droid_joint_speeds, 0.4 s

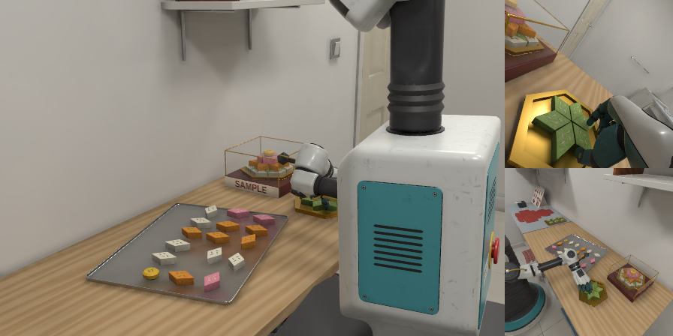R joints 11 53 76 1 -87 88, 366 -719 33, -3 -25 -97, -12 -96 25, 24, tips 15 19 125, 15 74 125, 6 43 74, -10 41 64, -21 38 59. Torso joints 315. Base. Camera -116 653 610, 45 -84 -32, -88 -47 -2

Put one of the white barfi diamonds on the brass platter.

[0.03, 0.09, 0.16, 0.09, -0.13, -0.05, 0.71, 0.000, -0.004, -0.002, 0.000, 0.009, 0.000, 0.000, 0.000, 0.000, 0.000, -0.001, 0.002, 0.000, 0.000, 0.000, 0.000, 0.000, 0.000, 0.000]
